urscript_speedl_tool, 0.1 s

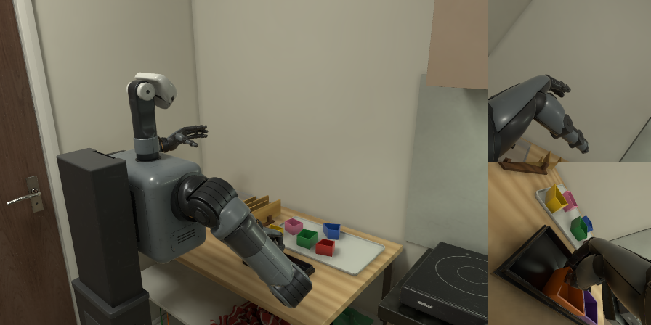R 80 759 1229, 26 94 -22, 72 -4 69, 1, tips 16 39 123, 24 57 125, 6 56 124, -14 43 56. L -198 407 1604, 97 8 -23, -25 32 -92, 96, tips 17 13 122, 29 -106 123, 6 -107 125, -18 -107 121. Base. Camera 795, -1 31 95, 100 3 0

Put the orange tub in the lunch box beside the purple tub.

speedl(in_tool([0.000, 0.000, 0.000, 0.00, 0.00, 0.00]), a=5) # right
rq_move(223) # right
set_thumb([0.005, -0.037, 0.000]) # right
set_index([0.006, 0.037, 0.000]) # right
set_middle([0.000, 0.036, 0.000]) # right
set_ring([-0.001, -0.006, 0.030]) # right
speedl(in_tool([0.000, 0.000, 0.000, 0.00, 0.00, 0.00]), a=5) # left
rq_move(0) # left
set_thumb([0.000, 0.000, 0.000]) # left
set_index([0.000, 0.000, 0.000]) # left
set_middle([0.000, 0.000, 0.000]) # left
set_ring([0.000, 0.000, 0.000]) # left
set_base([0.000, 0.000, 0.00])
